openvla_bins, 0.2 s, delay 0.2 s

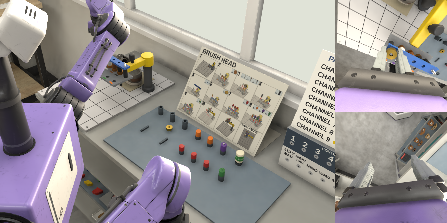R -6 283 726, 0 79 61, 3 -61 79, 94. L -272 -264 1556, 0 79 61, 87 30 -39, 26. Base. Camera 1001, 0 -79 -61

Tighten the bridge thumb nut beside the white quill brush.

128 128 128 128 128 128 255 128 129 128 128 198 182 1 128 128 128
